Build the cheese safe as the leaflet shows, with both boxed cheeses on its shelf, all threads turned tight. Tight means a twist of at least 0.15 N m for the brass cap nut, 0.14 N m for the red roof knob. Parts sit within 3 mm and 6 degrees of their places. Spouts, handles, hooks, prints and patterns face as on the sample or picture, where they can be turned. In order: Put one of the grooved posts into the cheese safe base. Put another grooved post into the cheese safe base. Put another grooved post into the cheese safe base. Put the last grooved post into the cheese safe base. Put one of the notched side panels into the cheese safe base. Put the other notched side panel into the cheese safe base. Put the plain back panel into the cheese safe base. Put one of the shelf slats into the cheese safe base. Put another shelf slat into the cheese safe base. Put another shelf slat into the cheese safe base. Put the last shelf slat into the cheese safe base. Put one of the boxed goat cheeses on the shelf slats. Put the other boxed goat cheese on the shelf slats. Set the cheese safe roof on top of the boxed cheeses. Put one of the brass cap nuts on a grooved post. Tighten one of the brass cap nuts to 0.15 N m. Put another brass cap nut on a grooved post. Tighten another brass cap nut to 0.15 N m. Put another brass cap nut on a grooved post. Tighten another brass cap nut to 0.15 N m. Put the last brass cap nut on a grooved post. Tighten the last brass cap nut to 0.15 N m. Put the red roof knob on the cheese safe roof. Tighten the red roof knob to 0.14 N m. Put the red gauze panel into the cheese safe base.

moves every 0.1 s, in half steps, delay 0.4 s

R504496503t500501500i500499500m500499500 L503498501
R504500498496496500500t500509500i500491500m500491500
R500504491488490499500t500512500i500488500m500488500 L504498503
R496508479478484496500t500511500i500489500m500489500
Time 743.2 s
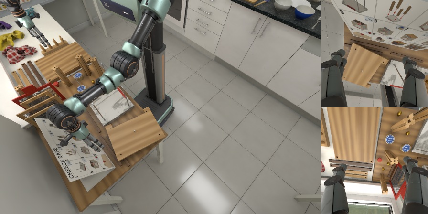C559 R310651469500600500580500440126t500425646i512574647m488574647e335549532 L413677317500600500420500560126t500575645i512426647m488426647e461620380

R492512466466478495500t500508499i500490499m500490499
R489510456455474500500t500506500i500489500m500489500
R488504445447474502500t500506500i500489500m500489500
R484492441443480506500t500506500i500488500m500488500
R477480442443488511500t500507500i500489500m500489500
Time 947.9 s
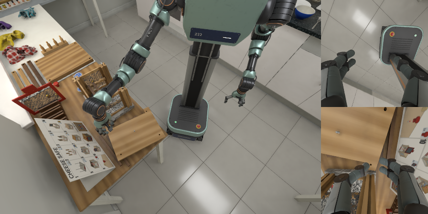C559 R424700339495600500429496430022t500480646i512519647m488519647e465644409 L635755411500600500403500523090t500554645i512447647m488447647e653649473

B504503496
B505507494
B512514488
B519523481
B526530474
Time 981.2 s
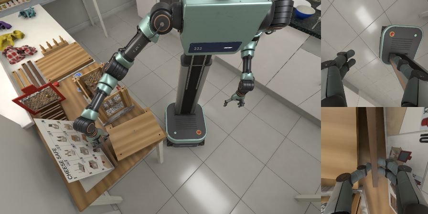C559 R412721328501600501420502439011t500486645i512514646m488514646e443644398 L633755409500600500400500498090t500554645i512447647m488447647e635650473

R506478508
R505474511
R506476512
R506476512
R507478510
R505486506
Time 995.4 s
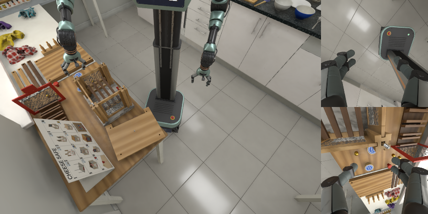C559 R364676427468595501425476439078t500452646i512547646m488547646e374595501 L570725441500600500402500520090t500554645i512447647m488447647e586620502

R438552558510502493500
R447558565507504487500
R462562566502508481500
R476568568495514473500
R492570560489518470500
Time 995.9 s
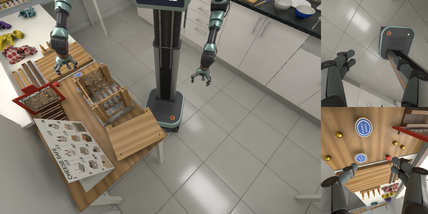C559 R342688440465593511426480436078t500452646i512547646m488547646e374595502 L570725441500600500402500520090t500554645i512447647m488447647e586620502

R506566546481520471500
R513556534481520476500
R512534519486514485500
R508516507489508492500
R505506502
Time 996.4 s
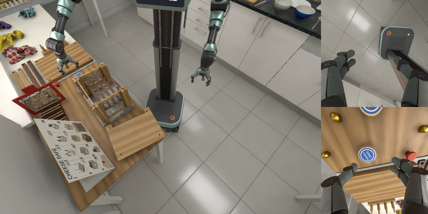C559 R335707457489599510416496446078t500452646i512547646m488547646e377600503 L570725441500600500402500520090t500554645i512447647m488447647e586620502

hold
hold
hold
hold
hold
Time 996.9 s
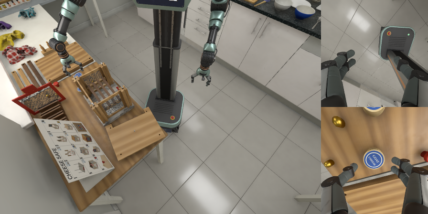C559 R337715461500600500411500454078t500452646i512547646m488547646e381605504 L570725441500600500402500520090t500554645i512447647m488447647e586620502

R503496501
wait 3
R502512499500502500500t500502500i500499500m500499500
R502528499t500509499i500494500m500494500
R504538500t500504500i500496500m500496500
R502540499t500506500i500494500m500495500
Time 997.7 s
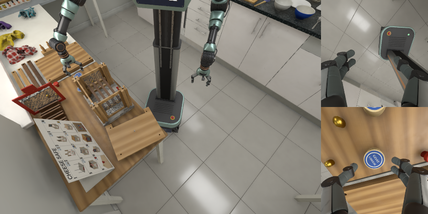C559 R338714461500600500411500454078t500452646i512547646m488547646e380605504 L570725441500600500402500520090t500554645i512447647m488447647e586620502

R502530499t500516498i500486499m500487499
R502518499500500500500t500499500i500499500m500499500
R500508500
Rt500492500i500506500m500505500
Rt500497500i500503500m500503500
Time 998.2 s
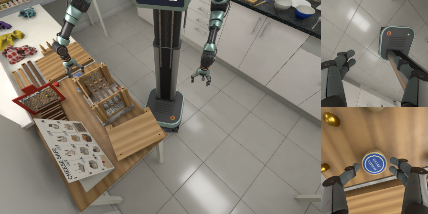C559 R338722461500600500411500455068t500457646i512542646m488543646e385613499 L570725441500600500402500520090t500554645i512447647m488447647e586620502

hold
Rt500505500i500495500m500496500
R503498501m500495500
R503500501t500505500i500495500m500495500
Rt500505500i500495500m500495500
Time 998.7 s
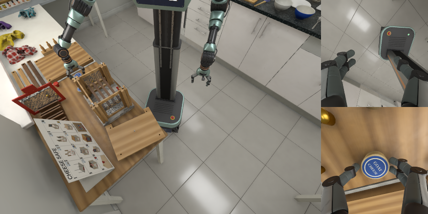C559 R338725461500600500411500455069t500456645i512542646m488542646e386615497 L570725441500600500402500520090t500554645i512447647m488447647e586620502

Rt500505500i500495500m500495500
R502498499t500501500i500500501m500499500
Rt500503500i500498500m500498500
Rt500507499i500495499m500495499
Rt500510499i500493499m500493499
hold
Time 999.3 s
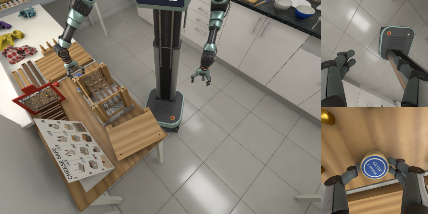C559 R338725461500600500411500455058t500462646i512537647m488537647e386615497 L570725441500600500402500520090t500554645i512447647m488447647e586620502

Rt500510498i500492499m500492499
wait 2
R500480500
R504462498502502499500
R522444486504508491500
R545436470509516482500
R562432462517520476500
R572436461522522473500
R574432465525522474500
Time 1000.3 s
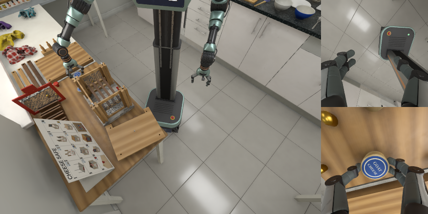C559 R338722461500600500411500455056t500463645i512536646m488536646e385612500 L570725441500600500402500520090t500554645i512447647m488447647e586620502

R571428468529520477500
R566424471531518482500
R561418474533516486500
R555412472529512492500
R548412467525508501500
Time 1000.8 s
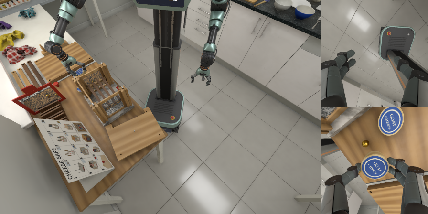C559 R355704452522596514407525474056t500463645i512536646m488536646e379605499 L570725441500600500402500520090t500554645i512447647m488447647e586620502

R545410460520504508500
R544412453511502517500
R545418446498498523500
R547426438486496525500
R552438431472496525500
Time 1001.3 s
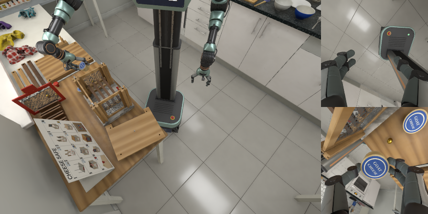C559 R370682444534587535408538496056t500463645i512536646m488536646e377605493 L570725441500600500402500520090t500554645i512447647m488447647e586620502

R558456428464494523500
R561488429460494518500
R558524433457496513500
R542560454468498507500
R529586472479498504500
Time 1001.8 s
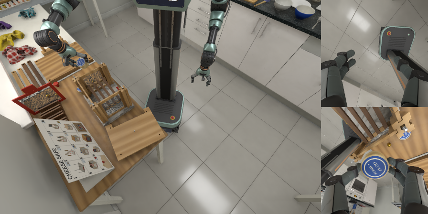C559 R382661428514594530402517493056t500463645i512536646m488536646e375603490 L570725440500600500402500520090t500554645i512447647m488447647e586620502

R519592493491498505500
R517586507
R515566512501498502500
R510540511503498501500
R506520508
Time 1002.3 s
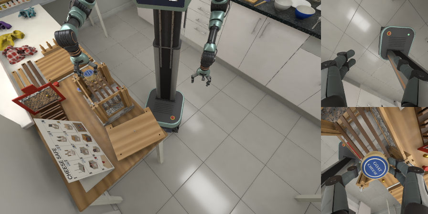C559 R394671412502600500401502486056t500463645i512536646m488536646e388619491 L570725440500600500402500520090t500554645i512447647m488447647e586620502

hold
hold
hold
hold
R500508500
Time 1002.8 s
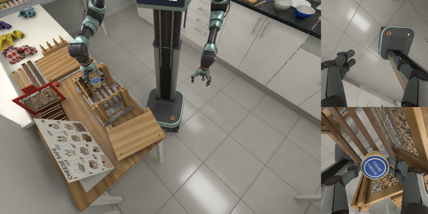C559 R397687414501600500401501485056t500463645i512536646m488536646e401629493 L570725441500600500402500520090t500554645i512447647m488447647e586620502

R500518500501498502500
R503522501
R503522501499500503500
R501518502
R500510500
R500508500
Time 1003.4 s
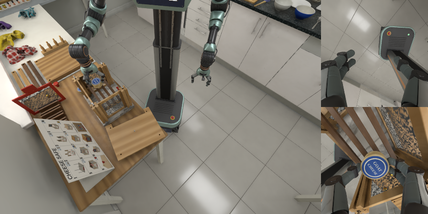C559 R397689414500600500401500484056t500463645i512536646m488536646e403630493 L570725441500600500402500520090t500554645i512447647m488447647e586620502

R500508500
hold
hold
hold
Rt500504500i500496500m500496500
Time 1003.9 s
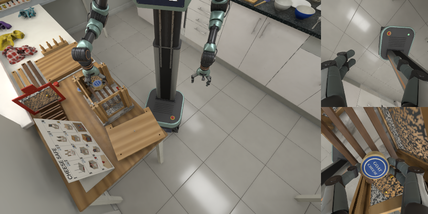C559 R397694414499600500401499484056t500463645i512536646m488536646e406631493 L570725441500600500402500520090t500554645i512447647m488447647e586620502

R503496501t500501500i500499500m500499500
Rt500499500i500502500m500501500
Rt500497500i500503500m500503500
R500498500t500496500i500504500m500504500
Rt500492500i500508500m500508500
hold
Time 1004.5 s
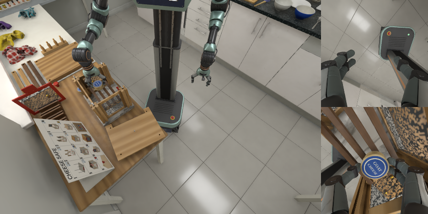C559 R397694414499600500401499484057t500462646i512536647m488537647e406632493 L570725441500600500402500520090t500554645i512447647m488447647e586620502

hold
hold
R498500501
hold
hold
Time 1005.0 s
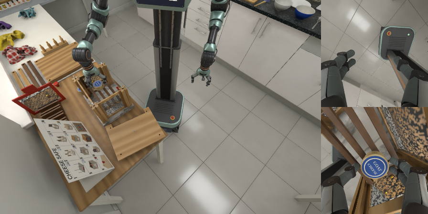C559 R397694414499600500401499484072t500455646i512544647m488544647e406632493 L570725441500600500402500520090t500554645i512447647m488447647e586620502

hold
R503484501t500498500i500502500m500502500
R500468500
R497448499500504500500
R494432496502510499500
R487422491502514499500
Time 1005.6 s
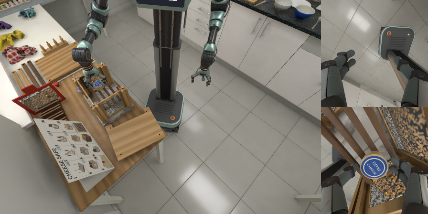C559 R397694414499600500401499484075t500453645i512545647m488545647e406631493 L570725441500600500402500520090t500554645i512447647m488447647e586620502

R481418485500516500500
R478420484499516498500
R480432488499514498500
R487450491500508500500
R493466495500506500500
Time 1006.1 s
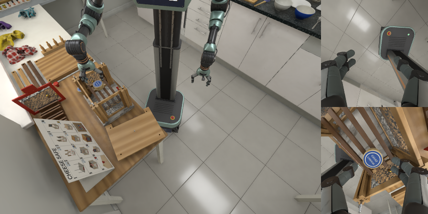C559 R395680413499600501400499491078t500452645i512547647m488547647e396626492 L570725441500600500402500520090t500554645i512447647m488447647e586620502

R496482497
hold
hold
B499499500
B495496503
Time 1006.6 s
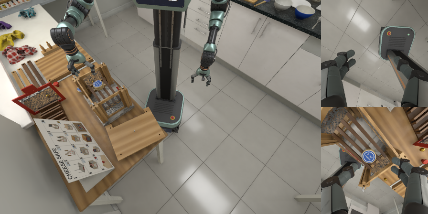C559 R390664410500600500400500502078t500452645i512547647m488547647e384615488 L570725440500600500402500520090t500554645i512447647m488447647e586620502

B487489508
R500498504 B477481513
B468473517
B461467521
B457462525
